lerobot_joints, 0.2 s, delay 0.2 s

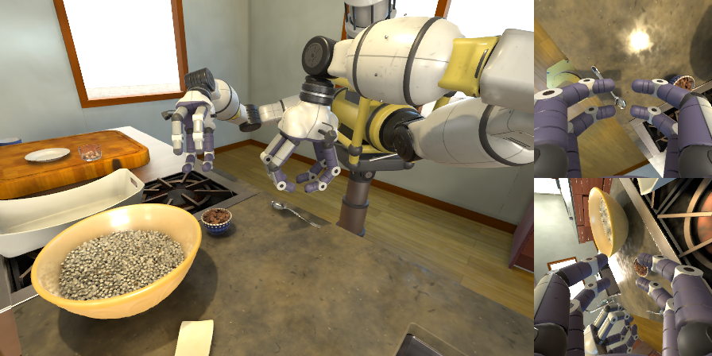R joints 78 -2 -56 75 -92 64 -16, 715 359 188, 1 85 -52, -9 -52 -85, 60, tips 29 -43 234, 29 43 235, -29 43 235, -29 -42 235. L joints -14 112 41 137 -66 87 69, 430 447 125, 15 2 -99, 97 20 16, 30, tips 29 28 211, 29 -27 211, -29 -28 210, -29 28 211. Torso joints 537. Camera 591 1095 466, -11 -90 -43, -99 11 3
{"right_j1.pos": 78.3, "right_j2.pos": -2.5, "right_j3.pos": -56.1, "right_j4.pos": 74.9, "right_j5.pos": -92.5, "right_j6.pos": 63.7, "right_j7.pos": -16.5, "right_grip.pos": 30, "right_thumb_x.pos": 29.5, "right_thumb_y.pos": -43.0, "right_thumb_z.pos": 234.2, "right_index_x.pos": 29.5, "right_index_y.pos": 42.5, "right_index_z.pos": 234.6, "right_middle_x.pos": -29.5, "right_middle_y.pos": 42.5, "right_middle_z.pos": 234.6, "right_ring_x.pos": -29.5, "right_ring_y.pos": -42.4, "right_ring_z.pos": 234.6, "left_j1.pos": -14.0, "left_j2.pos": 111.9, "left_j3.pos": 40.7, "left_j4.pos": 137.0, "left_j5.pos": -65.5, "left_j6.pos": 87.0, "left_j7.pos": 69.2, "left_grip.pos": 15, "left_thumb_x.pos": 29.5, "left_thumb_y.pos": 27.7, "left_thumb_z.pos": 210.7, "left_index_x.pos": 29.5, "left_index_y.pos": -27.5, "left_index_z.pos": 210.6, "left_middle_x.pos": -29.5, "left_middle_y.pos": -27.5, "left_middle_z.pos": 210.2, "left_ring_x.pos": -29.5, "left_ring_y.pos": 27.8, "left_ring_z.pos": 210.6, "t1.pos": 536.9}

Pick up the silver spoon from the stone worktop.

{"right_j1.pos": 76.2, "right_j2.pos": -8.1, "right_j3.pos": -56.9, "right_j4.pos": 68.0, "right_j5.pos": -97.9, "right_j6.pos": 55.0, "right_j7.pos": -18.0, "right_grip.pos": 30, "right_thumb_x.pos": 29.5, "right_thumb_y.pos": -43.8, "right_thumb_z.pos": 234.3, "right_index_x.pos": 29.5, "right_index_y.pos": 42.9, "right_index_z.pos": 234.7, "right_middle_x.pos": -29.5, "right_middle_y.pos": 42.9, "right_middle_z.pos": 234.7, "right_ring_x.pos": -29.5, "right_ring_y.pos": -42.8, "right_ring_z.pos": 234.7, "left_j1.pos": -12.3, "left_j2.pos": 107.0, "left_j3.pos": 36.2, "left_j4.pos": 140.2, "left_j5.pos": -64.7, "left_j6.pos": 86.6, "left_j7.pos": 86.2, "left_grip.pos": 15, "left_thumb_x.pos": 29.5, "left_thumb_y.pos": 27.9, "left_thumb_z.pos": 210.8, "left_index_x.pos": 29.5, "left_index_y.pos": -27.6, "left_index_z.pos": 210.1, "left_middle_x.pos": -29.5, "left_middle_y.pos": -27.8, "left_middle_z.pos": 210.3, "left_ring_x.pos": -29.5, "left_ring_y.pos": 28.2, "left_ring_z.pos": 210.2, "t1.pos": 537.2}
